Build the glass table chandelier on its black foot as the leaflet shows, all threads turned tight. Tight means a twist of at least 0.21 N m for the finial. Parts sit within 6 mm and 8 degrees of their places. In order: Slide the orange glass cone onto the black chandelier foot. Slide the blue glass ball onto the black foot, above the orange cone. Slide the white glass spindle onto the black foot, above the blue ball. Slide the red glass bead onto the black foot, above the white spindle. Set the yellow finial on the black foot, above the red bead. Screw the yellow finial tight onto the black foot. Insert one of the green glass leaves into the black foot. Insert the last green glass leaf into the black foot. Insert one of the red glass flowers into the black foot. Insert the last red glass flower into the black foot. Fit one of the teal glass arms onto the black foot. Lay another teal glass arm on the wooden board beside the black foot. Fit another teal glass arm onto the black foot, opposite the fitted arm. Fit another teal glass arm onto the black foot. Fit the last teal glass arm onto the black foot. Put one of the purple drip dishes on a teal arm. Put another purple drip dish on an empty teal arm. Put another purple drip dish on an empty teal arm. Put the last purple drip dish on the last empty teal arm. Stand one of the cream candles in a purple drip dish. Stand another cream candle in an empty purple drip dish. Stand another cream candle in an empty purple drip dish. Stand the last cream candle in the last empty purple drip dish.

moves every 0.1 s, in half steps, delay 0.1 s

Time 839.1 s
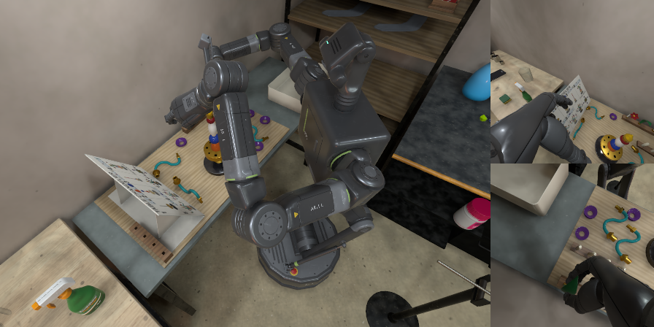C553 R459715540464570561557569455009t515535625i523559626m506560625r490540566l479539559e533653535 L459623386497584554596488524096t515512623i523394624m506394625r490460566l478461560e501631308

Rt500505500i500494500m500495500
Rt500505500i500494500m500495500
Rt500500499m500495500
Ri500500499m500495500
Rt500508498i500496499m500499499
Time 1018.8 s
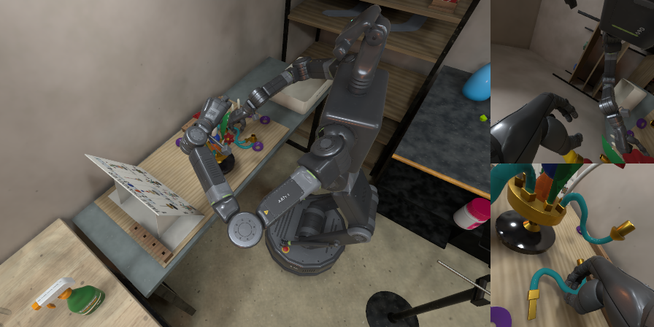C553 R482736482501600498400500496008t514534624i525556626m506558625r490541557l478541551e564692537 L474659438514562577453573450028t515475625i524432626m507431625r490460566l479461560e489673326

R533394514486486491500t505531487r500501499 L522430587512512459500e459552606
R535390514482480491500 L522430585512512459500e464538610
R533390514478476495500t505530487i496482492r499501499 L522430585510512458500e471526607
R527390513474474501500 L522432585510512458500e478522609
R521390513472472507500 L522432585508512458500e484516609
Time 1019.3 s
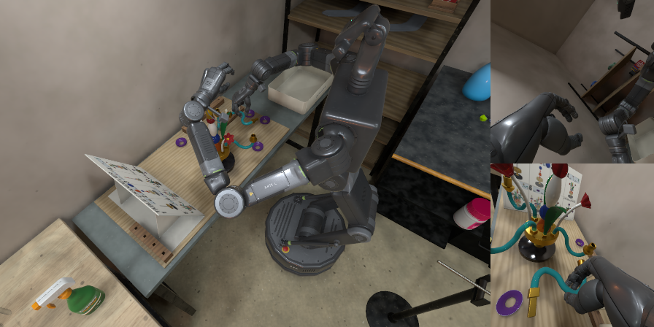C553 R489712484506598483402503479008t514535624i522557626m505558625r490543556l478542551e570679546 L479642459540546579477589460028t515475625i524432626m507431625r490460566l479461560e480682354

R509388514471470511500 L520436581508510460500e492514608
R495388514469470516500 L520442573508510464500e497508594
R481388513469470522500 L515458553505508474500e501502566
R475392511469470528500 L507478522
R477392511468470532500
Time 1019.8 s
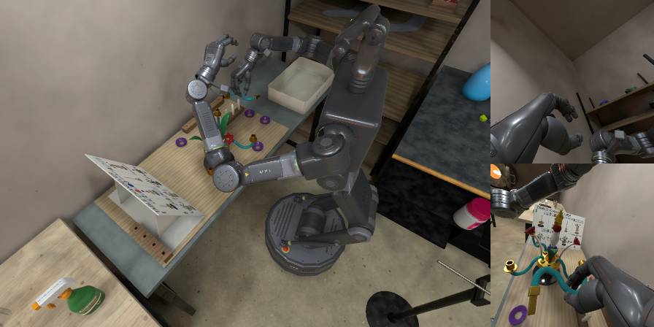C553 R486680488497590456415475455008t514535624i521557626m505558625r489543556l478542551e573674549 L484630475557530577498594465028t515475625i524432626m507431625r490460566l479461560e479684374

R483394511470472539500 L500498492
R491392512470474545500
R497392514469474549500
R501394516469476553500
R501396514469478556500e473530479
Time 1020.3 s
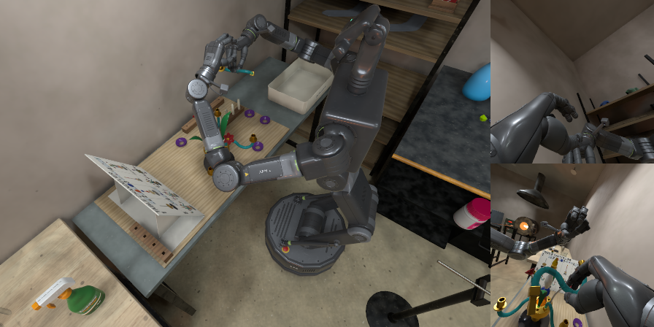C553 R483652491476568431446431451008t514535624i521557626m505558625r489543556l478542551e569680545 L484630475556530577498594465028t515475625i524432626m507431625r490460566l479461560e479684373

R501406512473484549500
R502420508482490531500
R504446502491496516500t504529487i499481492
R504474498
hold
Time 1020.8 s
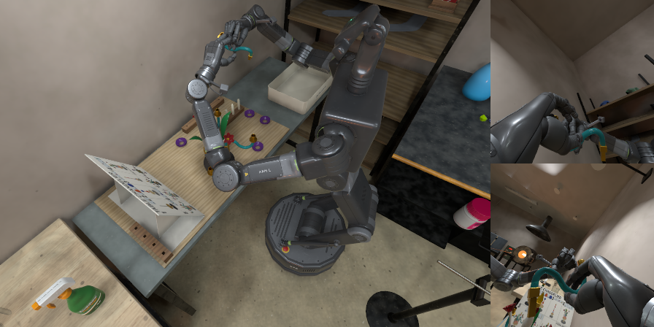C553 R483638493468554422465417457008t513533624i526555626m506558625r489543556l478542551e564681542 L484630475556530577498594465028t515475625i524432626m507431625r490460566l479461560e479684373

Ri494484493 L502498498
R500498496
hold
Rt507531487
hold
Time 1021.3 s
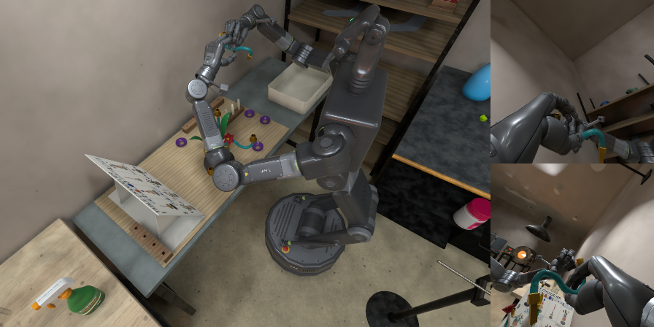C553 R483638493468554422465417457008t512533624i522555626m505558625r489543556l478542551e563681542 L484630475556530577498594465028t515475625i524432626m507431625r490460566l479461560e479684374

R500498492 L502496492
hold
hold
hold
Rt507531487l501499501
Rl501498502
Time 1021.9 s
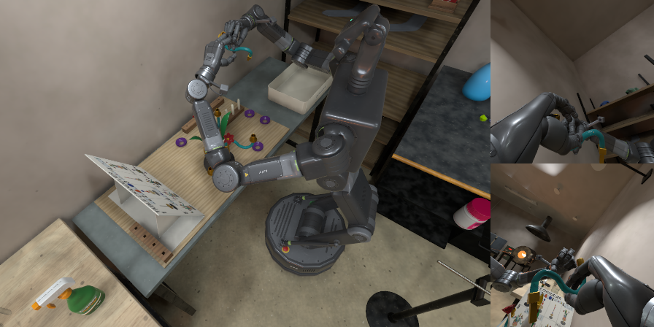C553 R483638492468554422465417457008t513534624i522555626m505558625r489543556l478542551e563681542 L484629474556530577498594465028t515475625i524432626m507431625r490460566l479461560e479684373

hold
Rl502498502
Rl502498502
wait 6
L515510515506498504500
L528522533510498507500
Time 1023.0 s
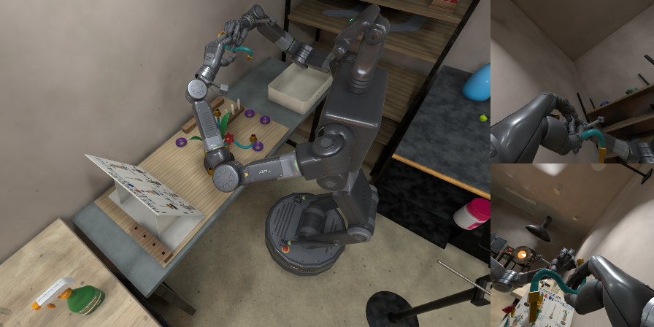C553 R483638492468554422465417457008t513534624i522555626m505558625r490543556l480538554e563681542 L484630474556530577497594466028t515475625i524432626m507431625r490460566l479461560e479685374

L534524542508500506500
L532518538504500504500
L525512527
L517506515
L508502504
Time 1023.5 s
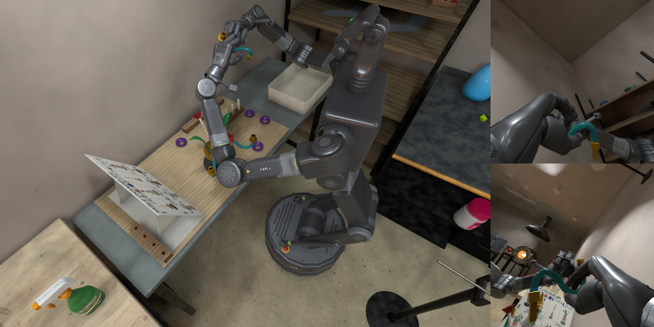C553 R483638492468554422465417457008t513534624i522555626m505557625r490543556l480538554e563681542 L491635484555528579494595470028t515475625i524432626m507431625r490460566l479461560e482689381

hold
hold
hold
Lt500497500i500504500m500503500
Lt500495500i500506500m500505500
Lt500495500i500506500m500505500
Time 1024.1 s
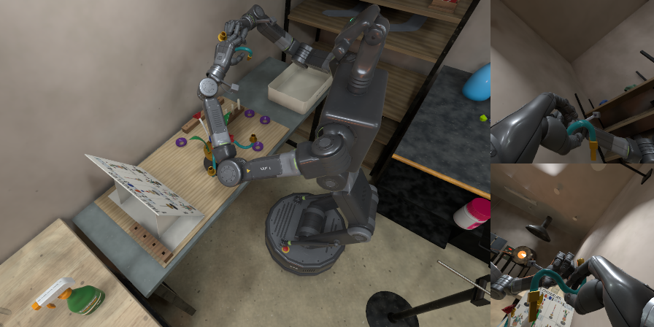C553 R483638492468554422465417457008t513534624i522555626m505557625r490543556l480538554e563681542 L491635485555528579494595470023t515472625i524435626m507434625r490460566l479461560e482689381

Lt500495500i500506500m500505500
Lt500496500i500506500m500505500
Lt500495500i500506500m500505500
Lt500495500i500507500m500506500
Lt499500500i500502500m500506500
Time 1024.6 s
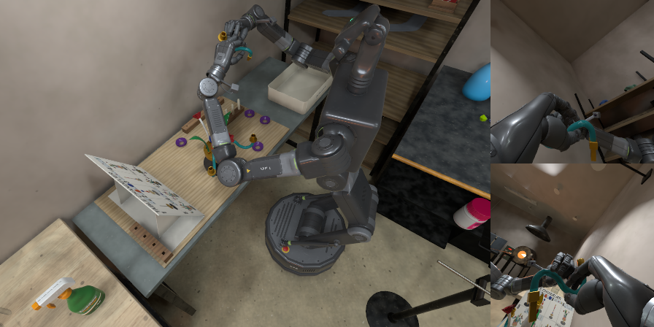C553 R483638492468554422465417457008t513534624i522555626m505558625r490543556l480538554e563681542 L491635485555528579494595470010t515467625i524442626m507441626r490460566l479461560e482689381

Li499501499m500506500
Lt501490497i498507497m499503498
Lt502478493i498512496m499506496r500499498l500499498
Lt504468487i497516494m499511493r500500497l501500497
Lt504468486i496517493m499513493r500500497l501500497
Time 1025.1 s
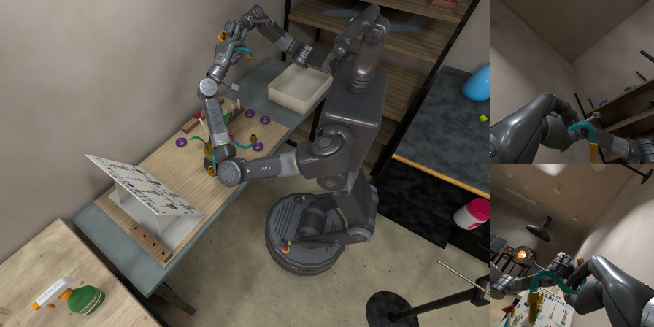C553 R483638492468554422465417457008t513534624i522555626m505558625r490543556l480538554e563681542 L491635485555528579494595470006t515466625i525445626m507444625r490460564l479461558e482689381

Lr500500497l501500497
Lr500500497
Lr500500497l500500498
Lm499513493r500500497l500500498
hold
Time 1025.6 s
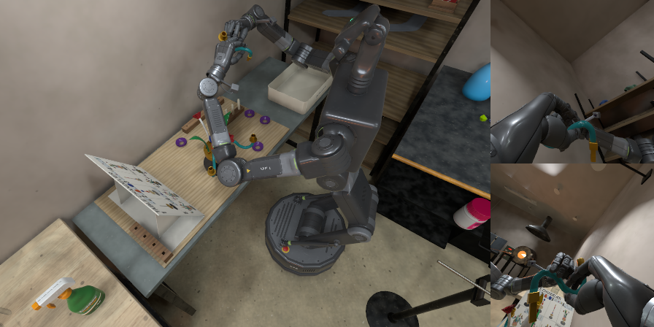C553 R483638492468554422465417457008t513534624i522555626m505558625r490543556l480538554e563681542 L491635485555528579494595470006t515465625i524444626m506444625r490460560l479461554e482689381

Rt503516495i499492497m500494497l500500501 Lr500499498l500499498
R502496498t500499500i500499500m500499500l500500501
Ri500501500m500501500l501500500
R502496500t500499500i500502500m500502500l501500500 Lr499499499l500499499
R504494504t500499500i500502500m500503500
